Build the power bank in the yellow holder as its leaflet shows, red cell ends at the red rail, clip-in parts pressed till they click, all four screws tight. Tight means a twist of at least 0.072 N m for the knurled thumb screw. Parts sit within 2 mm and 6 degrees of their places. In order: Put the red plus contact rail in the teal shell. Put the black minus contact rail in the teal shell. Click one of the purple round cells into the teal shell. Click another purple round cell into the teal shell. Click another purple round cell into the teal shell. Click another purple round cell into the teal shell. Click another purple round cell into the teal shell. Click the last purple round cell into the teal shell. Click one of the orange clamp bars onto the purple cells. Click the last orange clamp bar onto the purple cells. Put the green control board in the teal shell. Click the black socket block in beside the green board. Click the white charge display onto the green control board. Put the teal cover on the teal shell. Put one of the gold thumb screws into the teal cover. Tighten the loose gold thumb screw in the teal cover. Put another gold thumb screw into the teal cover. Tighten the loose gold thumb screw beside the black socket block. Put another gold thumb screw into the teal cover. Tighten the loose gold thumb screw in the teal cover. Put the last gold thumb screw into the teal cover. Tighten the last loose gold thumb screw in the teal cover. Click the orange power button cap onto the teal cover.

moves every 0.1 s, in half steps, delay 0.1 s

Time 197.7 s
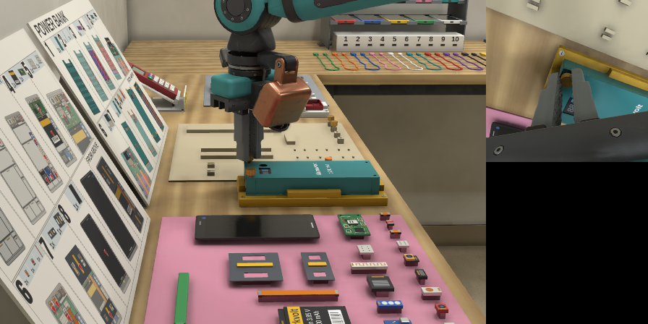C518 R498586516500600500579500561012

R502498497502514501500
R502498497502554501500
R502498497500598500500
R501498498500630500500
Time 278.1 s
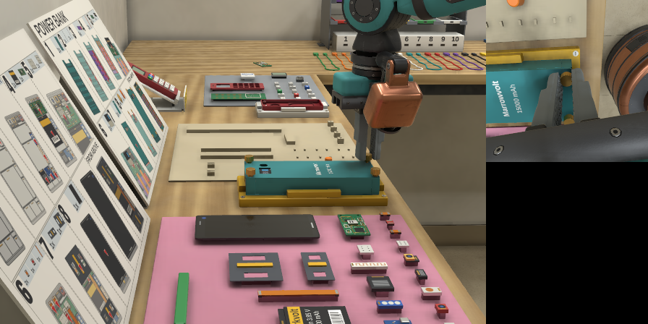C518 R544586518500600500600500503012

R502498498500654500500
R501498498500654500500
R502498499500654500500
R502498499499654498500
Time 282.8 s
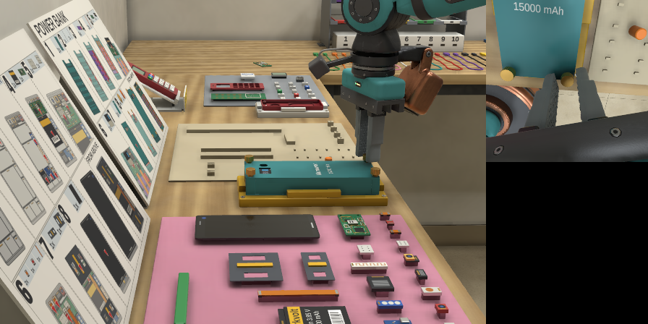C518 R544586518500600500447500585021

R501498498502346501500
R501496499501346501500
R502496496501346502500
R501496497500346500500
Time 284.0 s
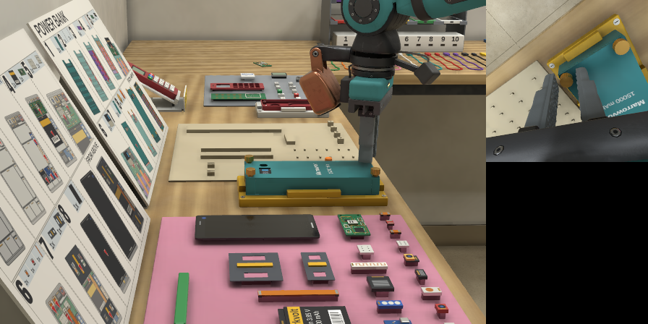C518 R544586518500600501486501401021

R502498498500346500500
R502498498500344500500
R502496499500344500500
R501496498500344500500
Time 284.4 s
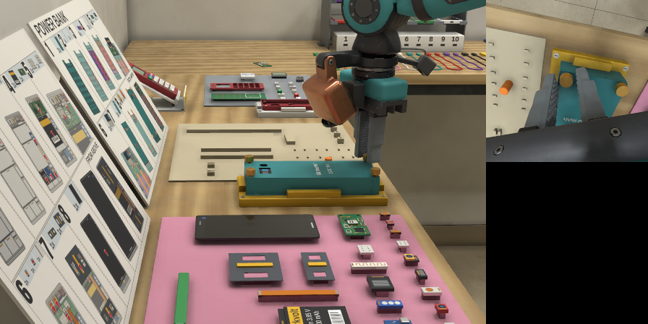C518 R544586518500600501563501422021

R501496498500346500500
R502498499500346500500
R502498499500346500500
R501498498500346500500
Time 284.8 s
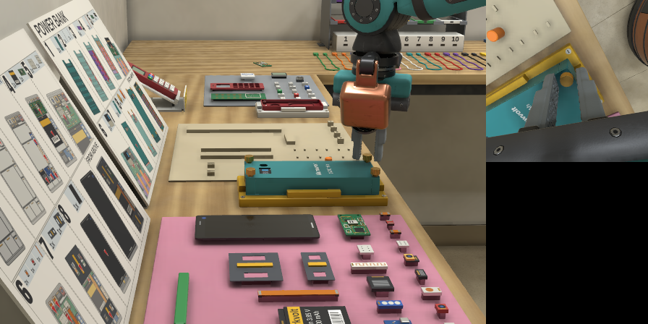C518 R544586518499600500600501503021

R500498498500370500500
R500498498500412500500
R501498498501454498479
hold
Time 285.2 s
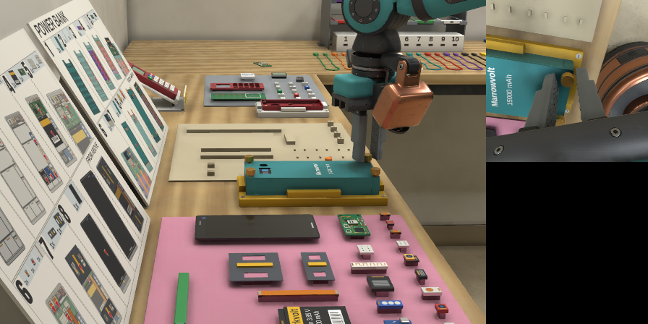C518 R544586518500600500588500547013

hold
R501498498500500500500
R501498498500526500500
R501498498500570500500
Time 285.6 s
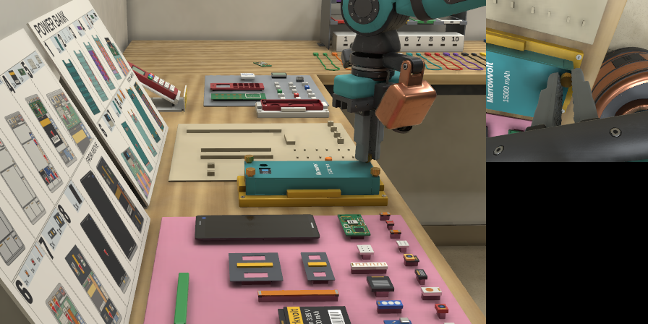C518 R544586518500600500589500545012

R501498498500610500500
R501498498500638500500
R500496498500648500500
R500496498500652500500
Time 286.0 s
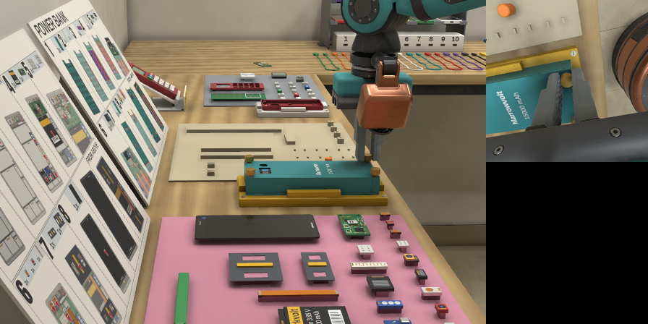C518 R544586518500600500599500487012

R502496498500654500500
R501496497500654500500
R501496497500656500500
R502496496500656500500
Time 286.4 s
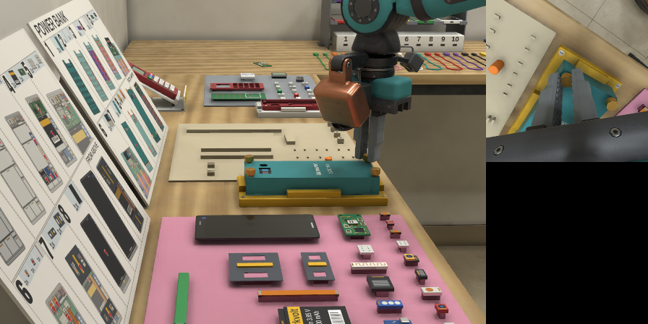C518 R544586518500600500559500419012

R502496497500656500500
R502496496500654500500
R503496497500654500500
R502496498500654500500
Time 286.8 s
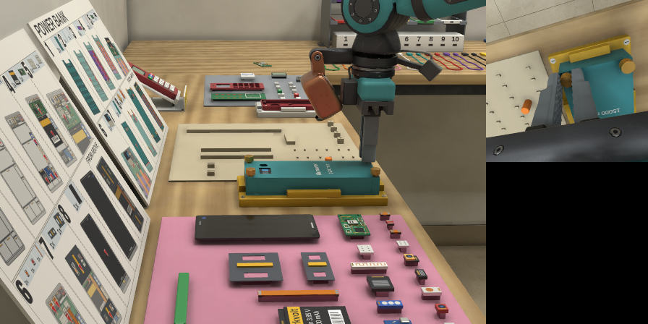C518 R544586518500600500471500404012

R502496498500656500500
R501496497500656500500
R501496497500656500500
R501496496500654500500
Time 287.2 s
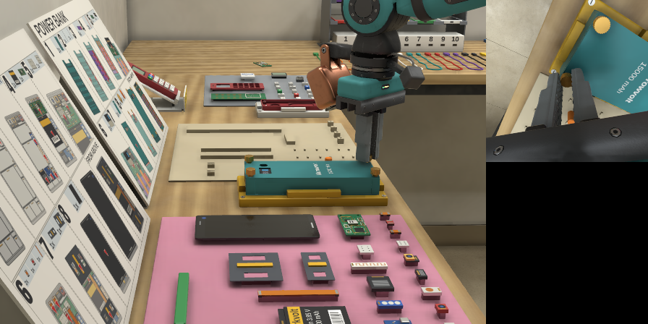C518 R544586518500600500415500447012

R502496497500654500500
R501496496500654500500
R501496496498654500500
R502496496498654500500
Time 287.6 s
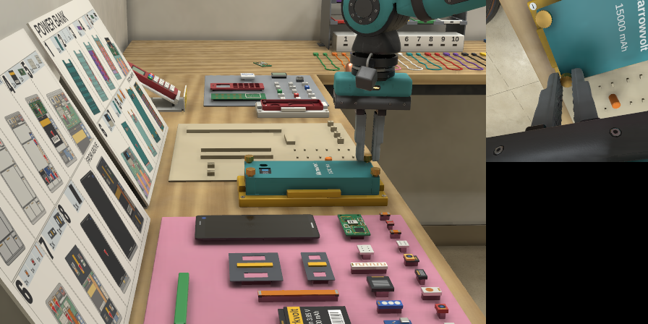C518 R544586518500600501403500525012

R501496496498656501500
R501496497498656501500
R500496497500656500500
R500496497500654500500
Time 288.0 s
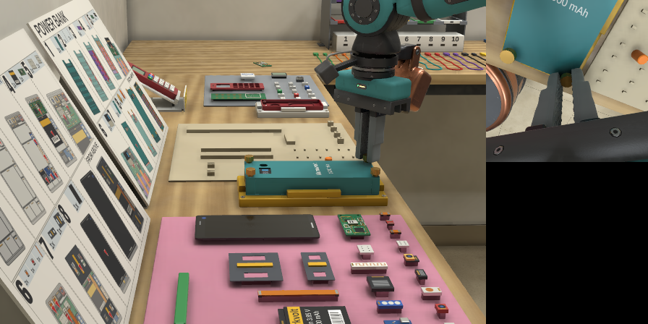C518 R544586518500600500461500592012

R502496496500644500500
R501496496500604500500
R500496496500562500500
hold
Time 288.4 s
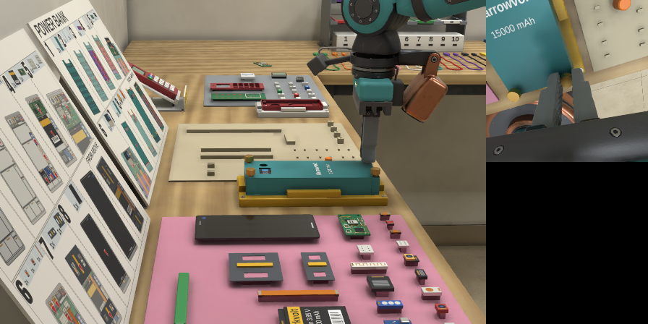C518 R544586518500600501515499599012

hold
hold
hold
R502498498500500500500
hold
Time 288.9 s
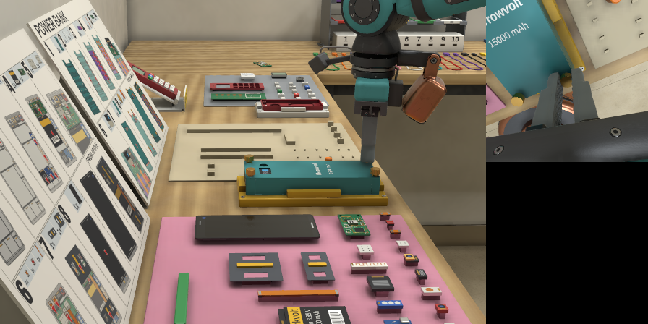C518 R544586518500600500518500598012

hold
hold
R502498498500500500500
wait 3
R502496498500500500510
R502496498500500500509
R502496498500498500500
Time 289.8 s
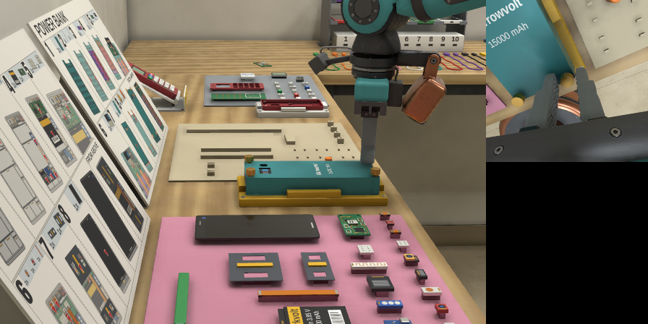C518 R544586518500600500518500598021

R502498498500470500500
R500498498500434500500
R500498498500400500500
R500496498500376502500
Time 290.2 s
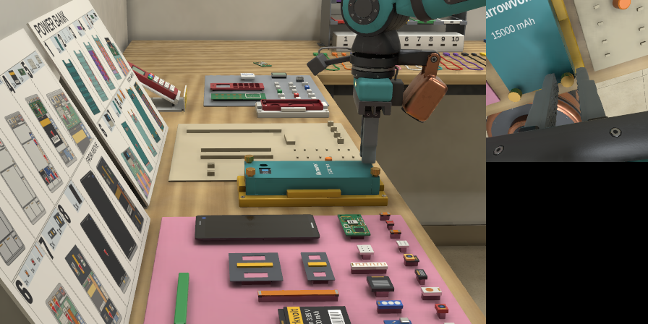C518 R544586518500600500493500600021

R502496498500360502500
R502496499500352500500
R501498498500348500500
R501498498502346501500
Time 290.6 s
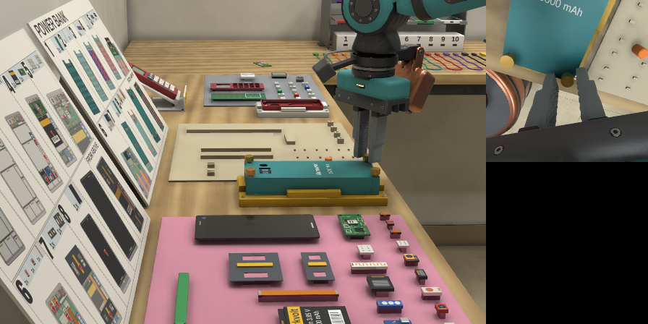C518 R544586518500600500427500568021

R500498497501346501500
R502496496501346502500
R501496497500346500500
R502496498500344500500
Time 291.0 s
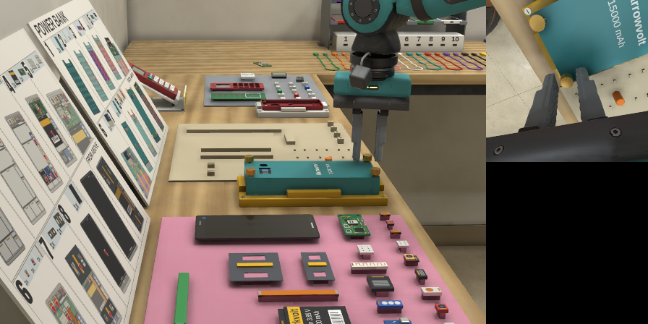C518 R544586518500600500401500484021

R502498498500344500500
R502498499502344501500
R503498499502346501500
R501498498502346501500
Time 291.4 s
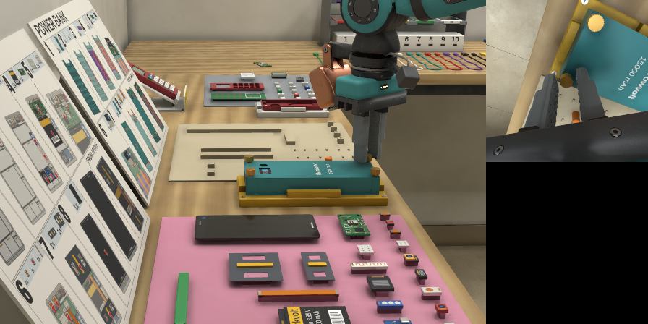C518 R544586518500600500445500417021

R502496499500346500500
R501496497500346500500
R501496498500344500500
R502498498500344500500
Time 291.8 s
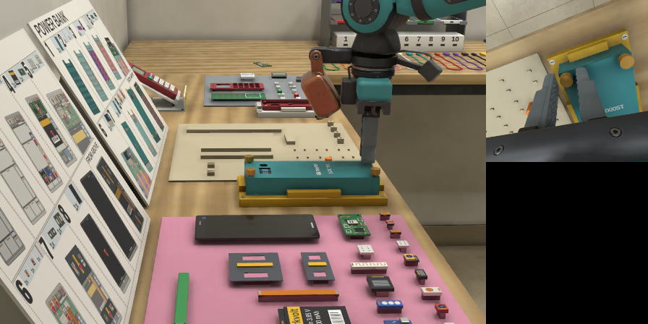C518 R544586518500600501512501401021

R502498498500344500500
R501498498500346500500
R501498498500346500500
R501498499500346500500
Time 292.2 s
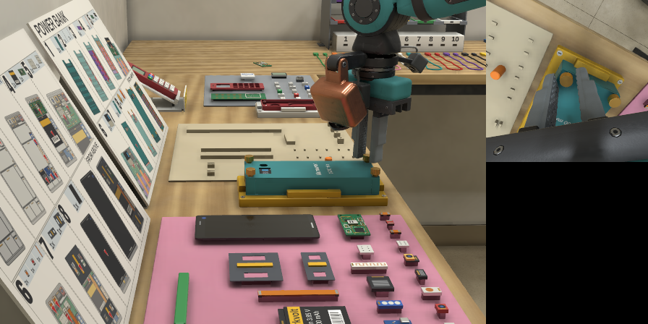C518 R544586518500600500587501450021

R502498499500346500500
R502496499500346500500
R502496498500348500500
R502496498500382500500
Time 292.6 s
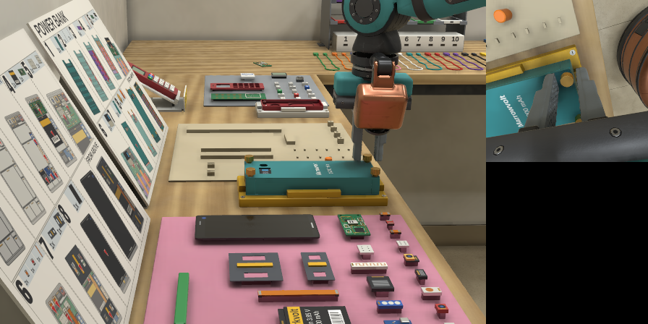C518 R544586518499600500598501518021

R500498498500426500479
R501498498
hold
hold
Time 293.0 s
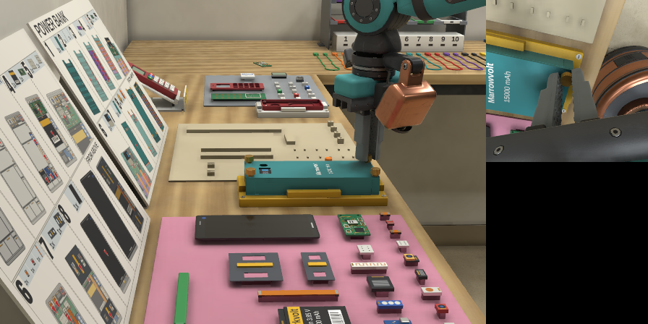C518 R544586518500600500587501549012

R501498498501502498500
R501498498501536498500
R501498498500582500500
R501498498500622500500
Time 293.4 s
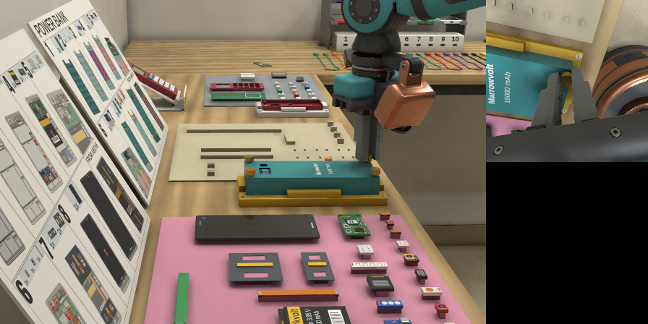C518 R544586518500600500593500536012

R501498498500644500500
R500498498500650500500
R500498498500652500500
R502498498500654500500
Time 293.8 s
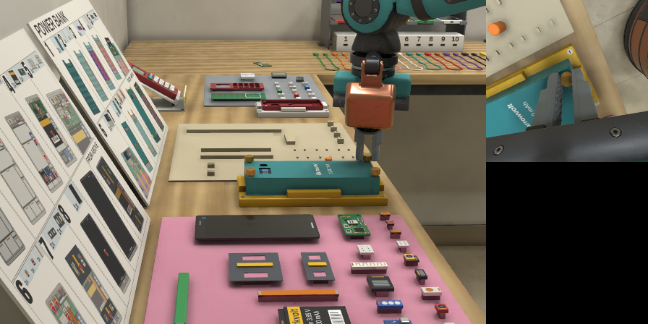C518 R544586518500600500592500462012

R501498497500654500500
R502498499500656500500
R503498497500656500500
R502498497500656500500
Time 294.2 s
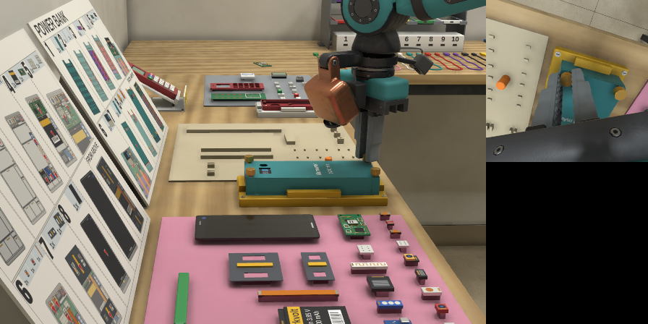C518 R544586518500600500525500403012

R503498497500654500500
R503498496500654500500
R502498496500654500500
R501498498500654500500
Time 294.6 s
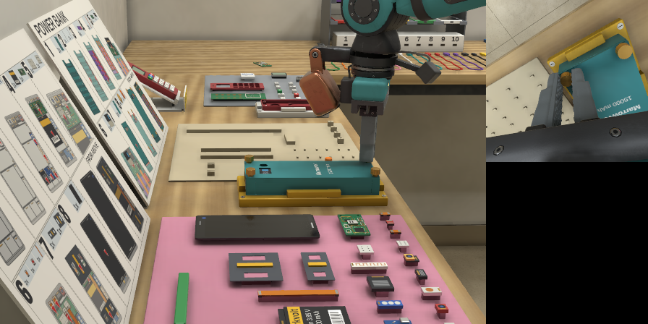C518 R544586518500600500447500415012

R503498496500656500500
R502498496498656501500
R501498496499656502500
R502498496500654500500
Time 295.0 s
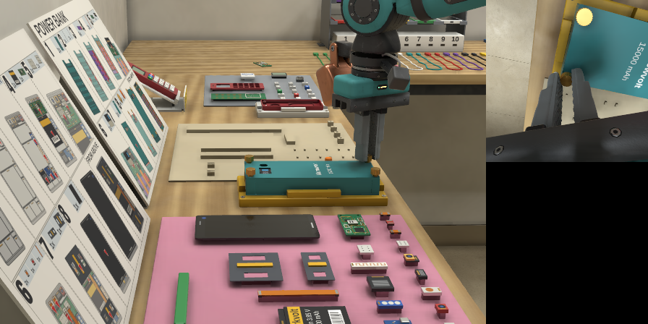C518 R544586518500600500402500481012

R501498496500654500500
R500496496498654500500
R502496496498654500500
R501496496498656501500
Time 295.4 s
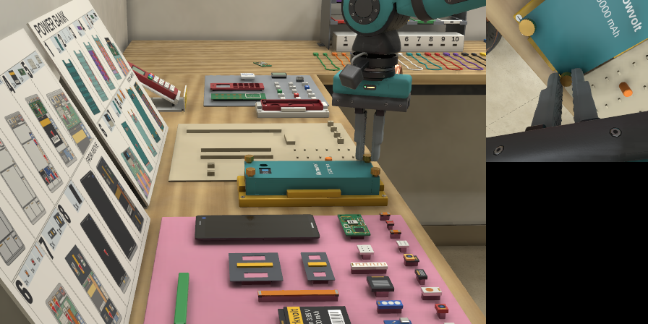C518 R544586518500600500413500550012

R500496496498656501500
R500496497500656500500
R501496496500654500500
R500496496500634500500
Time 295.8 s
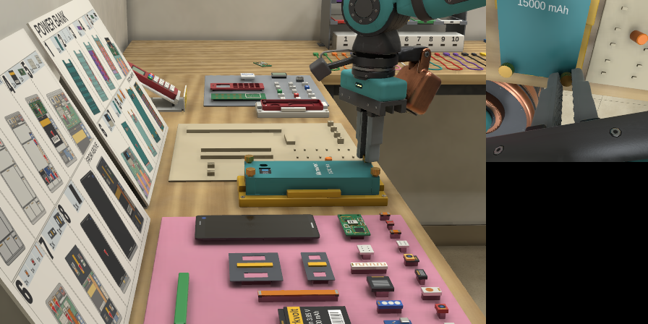C518 R544586518500600500477500597012

R499496496500592500500
hold
hold
hold
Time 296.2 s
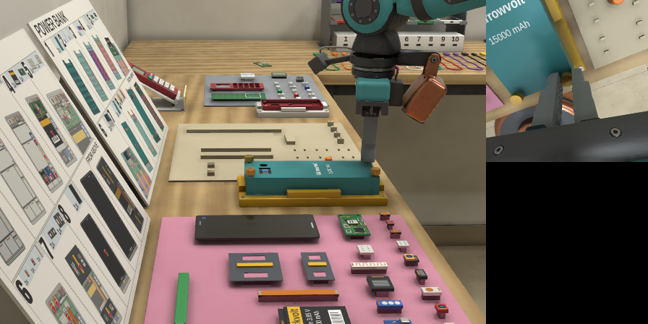C518 R544586518500600501516499599012

hold
hold
R502498498500500500500
hold
hold
hold
R502498498500500500500
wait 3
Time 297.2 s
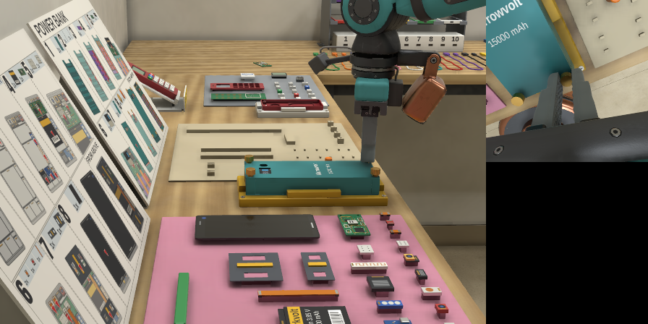C518 R544586518500600500518500598012

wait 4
R502498498500500500510
R502498498500500500509
hold
hold
R502496498500498500500
R500496498500468502500
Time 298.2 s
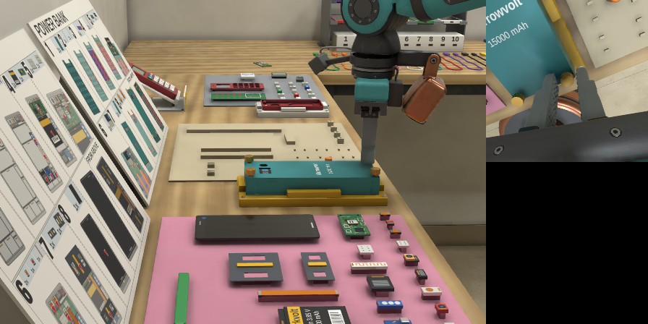C518 R544586518501600500518500598021

R500496498500432502500
R500496498500398502500
R500496498500374500500
R500498498500360500500
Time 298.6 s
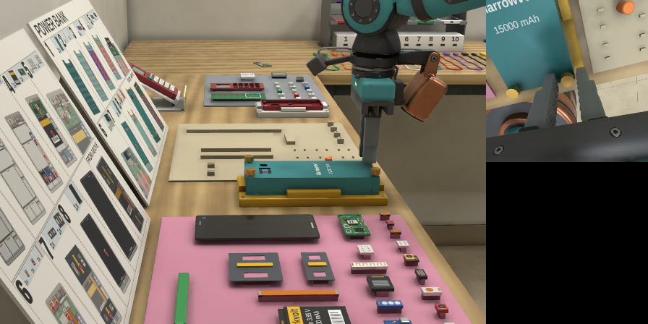C518 R544586518500600500484500599021

R500498498500350500500
R501498498500348500500
R502498497502346501500
R503498497501346501500
